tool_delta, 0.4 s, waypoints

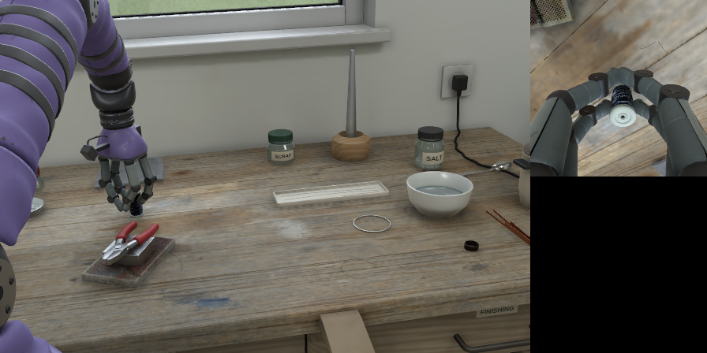R -277 432 968, 0 100 0, -89 0 45, 0, tips 18 -5 147, 18 5 148, -18 21 146, -18 -14 147. Camera 474, -2 38 93, 100 4 0

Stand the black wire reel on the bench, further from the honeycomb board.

R501500501500500500502t500486499i500512498m500499499r500495499
